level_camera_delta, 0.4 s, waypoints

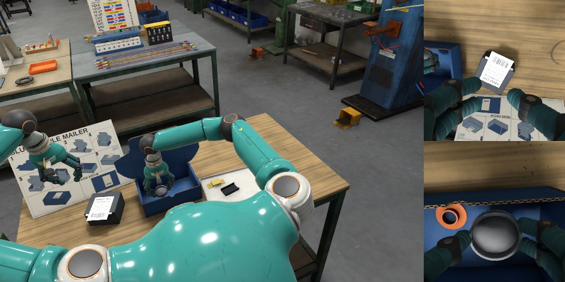R -262 826 812, -2 100 4, -93 0 -37, 45, tips 0 -31 145, 12 31 147, -12 32 147. L -476 578 636, 6 98 21, -92 13 -38, 26, tips 0 22 146, 12 -21 147, -12 -21 146. Base. Camera 1739, -4 59 80, 100 7 0

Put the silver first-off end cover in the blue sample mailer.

R497568501496499499486t500516496i500488497m500487497 L501499499500500500501t500500499i500500499m500500500 B500500500
